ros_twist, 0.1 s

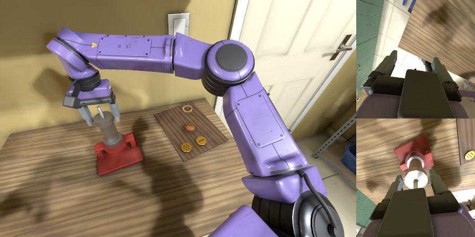R 546 -59 195, -1 0 -100, -39 -92 0, 71. L 439 390 216, 0 0 -100, 0 -100 0, 94. Base. Head -35 44. Camera 118 -47 542, 59 -41 -70, -57 -82 0

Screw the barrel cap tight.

right_twist: {linear: {x: 0.000, y: 0.000, z: 0.000}, angular: {x: 0.00, y: 0.00, z: 0.00}}
right_gripper: {position: 0.031}
left_twist: {linear: {x: 0.000, y: 0.000, z: 0.000}, angular: {x: 0.00, y: 0.00, z: 0.00}}
left_gripper: {position: 0.094}
cmd_vel: {linear: {x: 0.000, y: 0.000}, angular: {z: 0.00}}
head: {pan: 0.00, tilt: 0.00}
